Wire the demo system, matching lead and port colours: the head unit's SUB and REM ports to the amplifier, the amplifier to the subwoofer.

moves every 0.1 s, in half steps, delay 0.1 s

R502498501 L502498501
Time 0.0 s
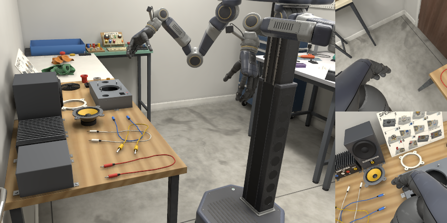C522 R465577627507569428405526515096t515488623i521606624m504606625r487607622l472604602e538592674 L559585514459589518472469591096t515512623i521394624m504394625r487393622l472396602e637535488

Rm500498500
Ri498500500m500481499r500489501l500498501
Ri496500500m500456485r500458494l502476507
Ri495500500m502445462r502437467l506446496
Rm502460456r503450448l507439468
Ri498500500l505462455
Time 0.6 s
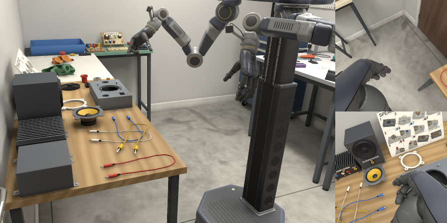C522 R465577626507569428405526515076t515488623i517605624m505552599r488550602l476562605e538592674 L559585514459590518472469591096t515512623i521394624m504394625r487393622l472396602e637535488

Rl501489465
Rm500499494l500500486
Rm500500495r500501495l501500495
R501500503l501501497
R498502503500504500500l500501497
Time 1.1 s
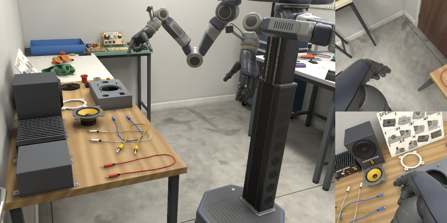C522 R465577626507569428405526515072t515488623i515605624m506544575r490540568l479538562e538592674 L559585514459590518472469591096t515512623i521394624m504394625r487393622l472396602e637535488

R492504509501512498500r500500499l500501499
R487508513502520497500e499504483
R481512519503526495500e500506474
R475514525503534495500e502506471 L502500501
R473518533503540495500e503508469
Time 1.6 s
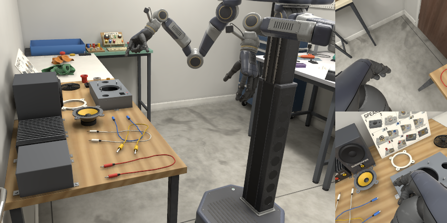C522 R460579630497570429409528531072t515488623i515606624m506544574r490540566l479539560e538593671 L559585514459590518472469591096t515512623i521394624m504394625r487393622l472396602e637535488

R473522540504546493500e505510465
R476526546505552491500e507510462
R483528555505556491500e510510461
R490532562507560493500e512512461
R497532566510562495500e515510460
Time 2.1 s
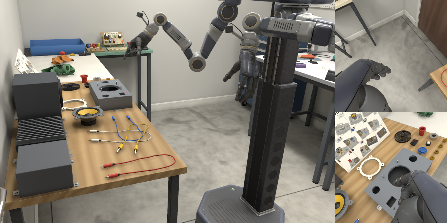C522 R453586643471574440436532570072t515488623i515606624m506544574r490540566l479539560e540596662 L559585514459590518472469591096t515512623i521394624m504394625r487393622l472396602e637535488

R507530570511562497500e520510460
R514528572513562498500e522508464
R523524573516560500500e520508468
R531518573518556502500e521508470
R535512569520552503500e521506473
